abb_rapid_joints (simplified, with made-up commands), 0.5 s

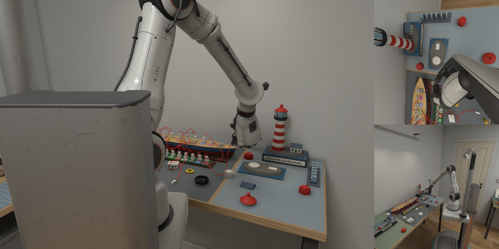R joints 42 12 121 33 36 54, 574 -277 166, 80 40 -45, -22 -51 -83, 0, tips 25 51 154, 26 79 156, 9 64 89, -15 61 80, -32 59 73. Torso joints 554. Base. Camera -491 -192 534, 95 11 -29, 11 -99 -2
MoveAbsJ [42.2,12.1,120.9,33.3,36.1,53.9], v10, fine, tool0;
g_MoveTo 0.0;
Set_thumb [24.9,51.3,153.9];
Set_index [26.3,79.5,156.3];
Set_middle [9.4,64.0,89.1];
Set_ring [-14.7,60.6,80.0];
Set_little [-31.5,59.2,72.7];
Set_torso [554.3];
Set_base [0.0,0.0,0.0];

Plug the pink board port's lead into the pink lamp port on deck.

MoveAbsJ [32.1,14.2,122.1,64.4,11.6,12.1], v300, fine, tool0;
g_MoveTo 0.5;
Set_thumb [25.6,56.1,152.0];
Set_index [26.9,74.9,153.4];
Set_middle [9.4,64.0,89.0];
Set_ring [-14.1,61.1,80.1];
Set_little [-31.0,59.2,72.6];
